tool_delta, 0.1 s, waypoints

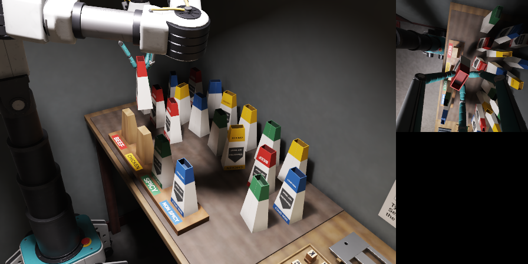R -167 470 1045, -1 100 0, 97 1 23, 33, tips 0 -25 199, 18 12 199, -18 13 198. Base. Camera 1616, 2 58 82, 100 -3 0

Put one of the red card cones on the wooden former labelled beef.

R527454512500500464486t500506499i496495499m503497499 B500500500
